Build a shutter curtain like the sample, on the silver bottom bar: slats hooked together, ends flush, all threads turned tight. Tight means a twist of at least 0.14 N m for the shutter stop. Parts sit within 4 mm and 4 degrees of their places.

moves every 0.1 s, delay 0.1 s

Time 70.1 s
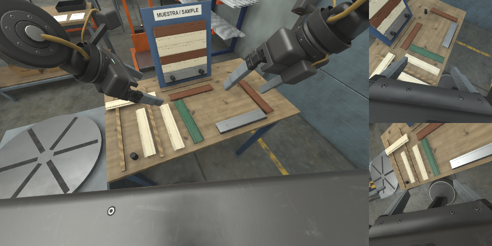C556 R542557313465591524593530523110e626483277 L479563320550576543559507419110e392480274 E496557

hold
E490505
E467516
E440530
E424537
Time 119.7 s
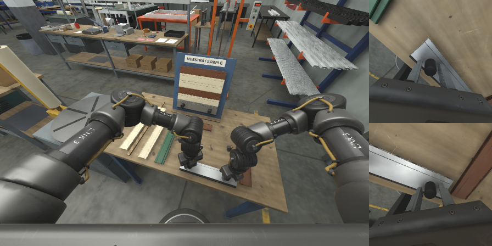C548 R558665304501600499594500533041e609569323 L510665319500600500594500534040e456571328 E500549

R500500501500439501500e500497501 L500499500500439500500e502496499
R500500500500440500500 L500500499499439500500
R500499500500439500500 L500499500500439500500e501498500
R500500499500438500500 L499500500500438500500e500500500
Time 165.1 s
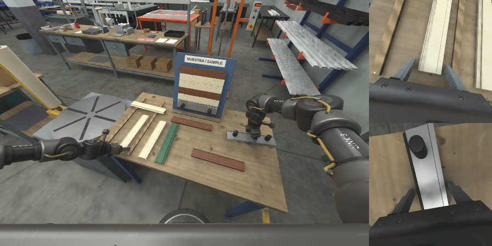C548 R614670368530595495485500401085e608571323 L407670350517581556595500470076e357572280 E500549

L500499500500500500460
L500500500500500500460
L500500500500500500490
R500498500 L500499499500500500490
R500489500 L501491498500501500490
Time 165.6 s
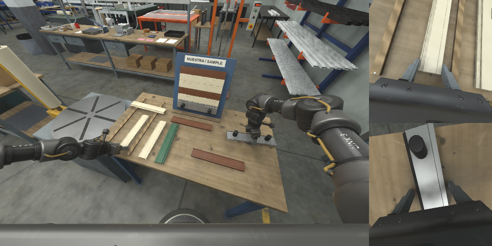C548 R614670368530595495485500401085e608571323 L407670350517581556595500470055e357572280 E500549

R500477500 L503482496500502500500
R500463499e511472499 L510476485500506500500e492485490
R500455499e511467498 L517475474500510500500e490486485
R501457499e508468498 L523478464500514499500e489490480
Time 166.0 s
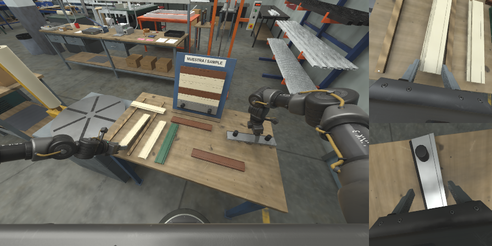C548 R614659368530595496485500401085e611564323 L410662346520581555593500464055e355568277 E500549

R500468499e503474499 L526482459500516499500e490492480
R500484500e500484500 L527486459500517500500e492493484
R500495500 L526487462500516500500
L521490470500513499500
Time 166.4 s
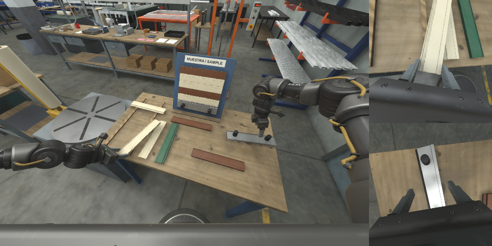C548 R614648368530595495485500401085e614553323 L421655330532581549583501444055e351564270 E500549

L515492478500509499500
L507496487500505500500
hold
hold
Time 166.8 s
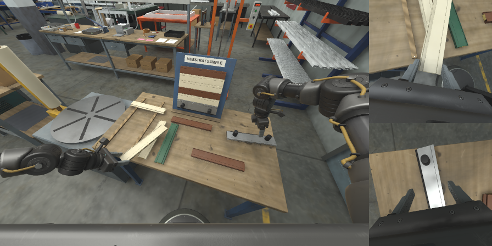C548 R614648368530595495485500401085e613553323 L426652322538581545576500435055e350564266 E500549

L501500501
hold
B500500495
B500500487
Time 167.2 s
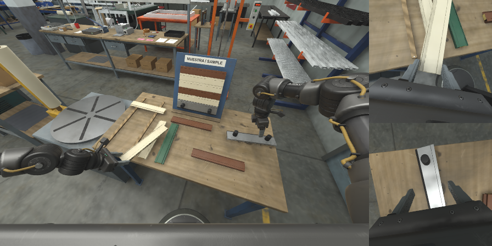C548 R614648368530595495485500401085e613553322 L426652322538581545576500435055e350564266 E500549

B500500477
R502500500 B500500468
B500500459
R502500499 B500500451
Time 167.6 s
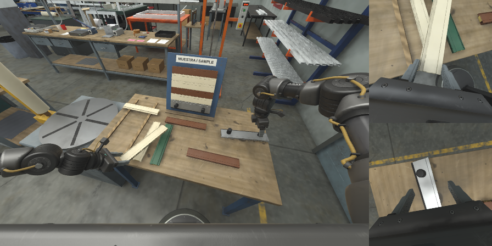C548 R614648368530595495485500401085e612553324 L426652322538581545576500435055e349564264 E500549

L501499501 B500500444
R501500499500501500500 B500500437
L501500500 B500500431
L501500500 B500500425
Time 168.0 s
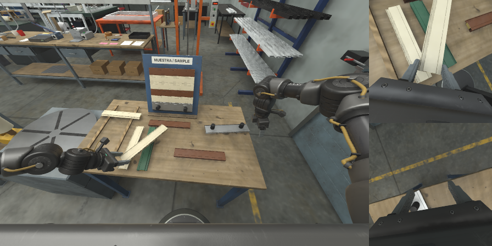C548 R615648368530595495484500401085e611553325 L426652322538581545576500435055e349564263 E500549

R501500499 B500500421
B500500419
B500500416
B500500415
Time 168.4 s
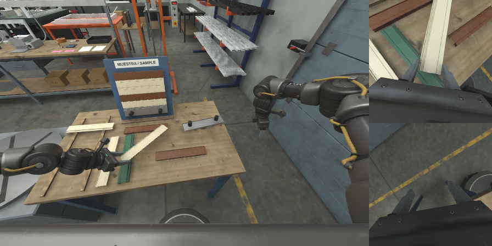C548 R615648367530595495484500401085e611553325 L426652322538581545576500435055e349564262 E500549

B500500416
B500500417
B500500420
B500500423
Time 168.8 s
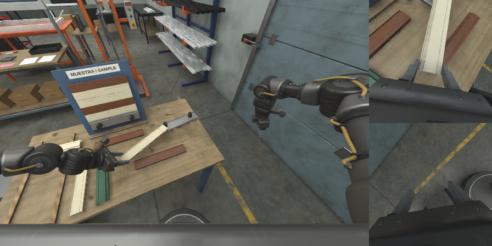C548 R615648367530595495484500401085e611553325 L426652322538581545576500435055e349564262 E500549

B500500428
B500500433
B500500439
B500500446
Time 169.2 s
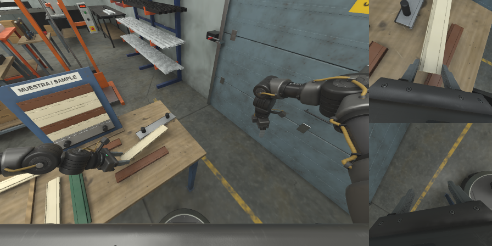C548 R615648367530595495484500401085e611553325 L426652322538581545576500435055e349564263 E500549

R499499500 B500500454
L499500499 B500500463
R498499501 B500500472
B500500482
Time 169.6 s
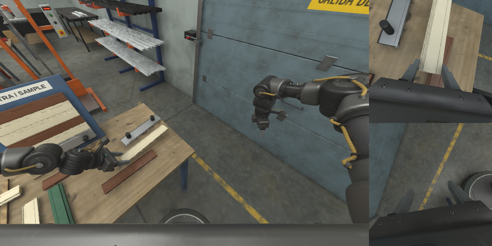C548 R614648367530595495484500401085e613553323 L426652322538581545576500435055e349564265 E500549

B500500491
R499500500500499500500 L499499499 B502500502
B505500515
B510500530
